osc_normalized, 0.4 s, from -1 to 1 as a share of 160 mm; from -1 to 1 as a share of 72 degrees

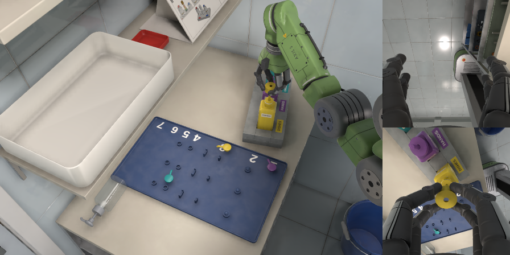R 433 -485 1072, 0 0 -100, -94 34 0, 11, tips 18 -14 146, 18 13 146, -18 15 146, -18 -14 146. L 468 359 1043, 0 0 -100, 0 -100 0, 126, tips 18 74 147, 18 -74 147, -18 -74 147, -18 74 147. Base. Camera 189 321 1873, 37 -52 -77, -86 -51 -7

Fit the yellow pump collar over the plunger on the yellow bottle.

[-0.005, 0.002, -0.032, 0.000, 0.000, 0.000, 1.00, 0.000, 0.000, 0.000, 0.006, 0.002, -0.003, 0.000, 0.000, 0.000, 0.000, 0.000, 0.000, 0.000, 0.000, 0.000, 0.000, 0.000, 0.000, -1.00, 0.000, 0.000, 0.000, 0.000, 0.000, 0.000, 0.000, 0.000, 0.000, 0.000, 0.000, 0.000, 0.000, 0.000, 0.000]
